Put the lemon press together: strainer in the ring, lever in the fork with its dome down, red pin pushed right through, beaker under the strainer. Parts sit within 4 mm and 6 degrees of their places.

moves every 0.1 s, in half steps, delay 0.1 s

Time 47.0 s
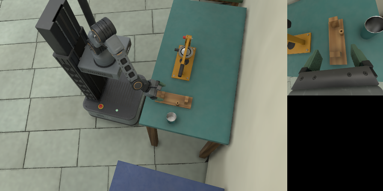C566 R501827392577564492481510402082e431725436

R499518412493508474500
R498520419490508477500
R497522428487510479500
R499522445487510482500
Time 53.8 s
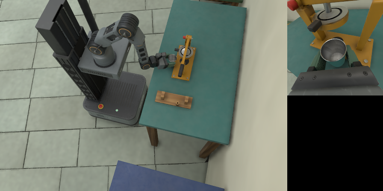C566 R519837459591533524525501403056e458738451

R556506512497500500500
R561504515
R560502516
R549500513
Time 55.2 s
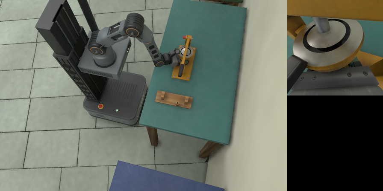C566 R541839464591533524525500403056e466744457

hold
hold
hold
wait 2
R483500496
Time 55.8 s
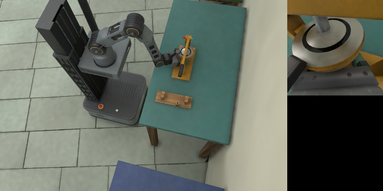C566 R541840464591534524525500403074e466744457

R465500491501500501500
R444498485503500503500
R426496483502500506500
R417482485
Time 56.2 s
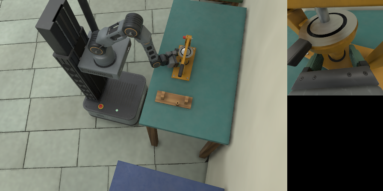C566 R533840462591535524525501403074e463742455

R416466487503500503520
R431452473501502499500
R456446459498504494500
R477456456498502494500
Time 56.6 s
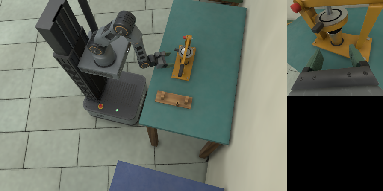C566 R516833457590536524524502403078e453733451

R491468463499500496500
R497480476499498499500
R498488486500496500500
R499496493
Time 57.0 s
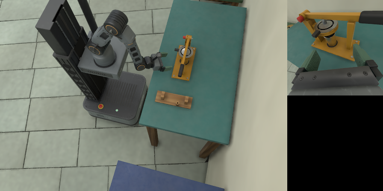C566 R512825449591534523524500403094e444728448

hold
hold
hold
hold
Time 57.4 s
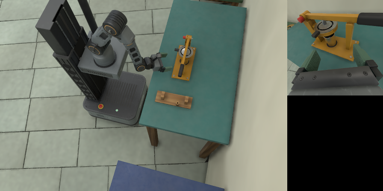C566 R512825448591534524525500403094e444727448

hold
hold
hold
hold
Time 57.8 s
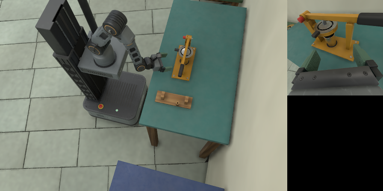C566 R512825448591534524525500403094e444727448

hold
hold
hold
hold
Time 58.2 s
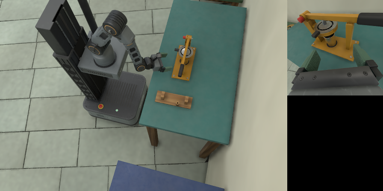C566 R512825448591534524525500403094e444728448

done
